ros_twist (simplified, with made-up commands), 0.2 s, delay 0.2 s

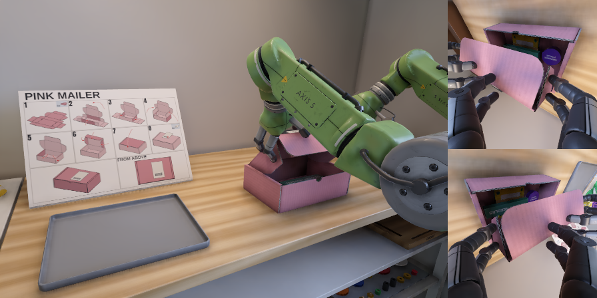R 571 -35 166, 37 57 -73, -17 82 55, 85, tips 19 -50 147, 18 51 146, -18 51 146, -18 -51 147. L 564 121 166, 45 -51 -73, 6 83 -55, 87, tips 18 51 146, 18 -53 146, -18 -51 147, -18 51 147. Base. Camera 7 548 353, 87 -40 -29, -41 -91 3

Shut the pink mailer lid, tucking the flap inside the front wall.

right_twist: {linear: {x: 0.006, y: -0.003, z: 0.002}, angular: {x: 0.00, y: 0.00, z: 0.00}}
right_gripper: {position: 0.083}
right_thumb: {thumb_x: -0.005, thumb_y: -0.002, thumb_z: -0.006}
right_index: {index_x: 0.000, index_y: 0.000, index_z: 0.000}
right_middle: {middle_x: 0.000, middle_y: 0.000, middle_z: 0.000}
right_ring: {ring_x: 0.000, ring_y: -0.001, ring_z: -0.006}
left_twist: {linear: {x: 0.005, y: -0.013, z: 0.077}, angular: {x: 0.44, y: 0.04, z: -0.85}}
left_gripper: {position: 0.078}
left_thumb: {thumb_x: 0.000, thumb_y: -0.022, thumb_z: 0.000}
left_index: {index_x: 0.000, index_y: 0.028, index_z: -0.001}
left_middle: {middle_x: 0.000, middle_y: -0.022, middle_z: 0.000}
left_ring: {ring_x: 0.000, ring_y: 0.016, ring_z: 0.000}
cmd_vel: {linear: {x: 0.000, y: 0.000}, angular: {z: 0.00}}
